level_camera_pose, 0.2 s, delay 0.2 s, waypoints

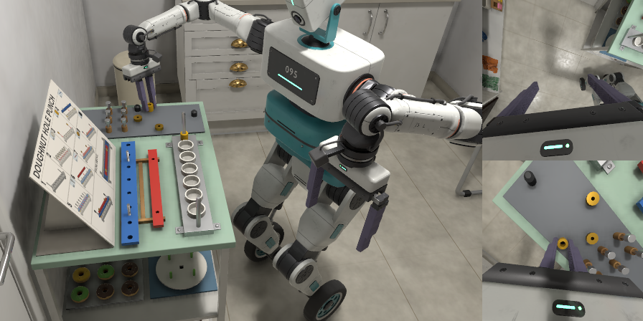R -276 945 1429, 13 98 -11, -66 0 -75, 25. L 227 672 637, 0 100 0, -61 0 79, 128. Base. Camera 972, 4 64 77, 100 -6 0
R431736607513598489434500425025 L557668409500600500439500579128 B500500500

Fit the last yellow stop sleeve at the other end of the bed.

R432732605513599488433500426023
